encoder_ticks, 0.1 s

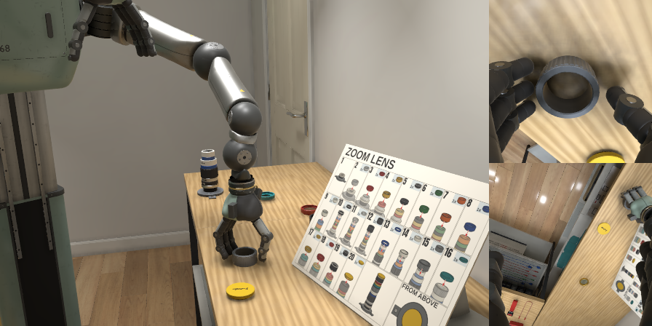R joints 135 -2 -115 82 -71 48 82, 515 45 1348, 0 0 -100, 0 100 0, 126, tips 0 -75 145, 23 74 147, 0 74 147, -23 74 147. L joints 64 32 -89 58 -67 -12 -46, 590 288 877, 0 0 -100, 93 36 0, 69, tips 0 44 145, 23 -42 147, 0 -43 147, -23 -42 146. Torso joints 924. Base. Camera 1449 -395 1363, -76 61 -24, 64 77 -5
3583,2030,738,2982,1241,2592,2978,126,0,-75,145,23,74,147,0,74,147,-23,74,147,2777,2414,1032,2707,1289,1914,1529,69,0,44,145,23,-42,147,0,-43,147,-23,-42,146,924,0,0,2048

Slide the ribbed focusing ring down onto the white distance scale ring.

3583,2029,739,2983,1241,2592,2979,126,0,-75,145,23,74,147,0,74,147,-23,74,147,2774,2415,1032,2709,1294,1913,1529,65,0,39,145,23,-41,147,0,-42,147,-23,-39,146,924,0,0,2048
